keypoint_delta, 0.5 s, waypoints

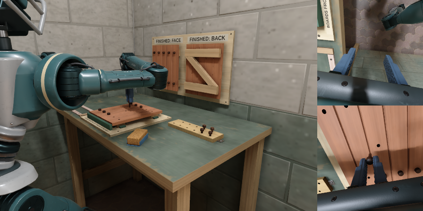R -152 252 1072, 0 100 -1, -65 1 76, 14. L -509 246 1009, 0 100 1, -83 0 -55, 61. Base. Camera 361, 0 26 97, 100 1 0

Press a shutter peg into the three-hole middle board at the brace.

R478499514490501512509501491 L500500500
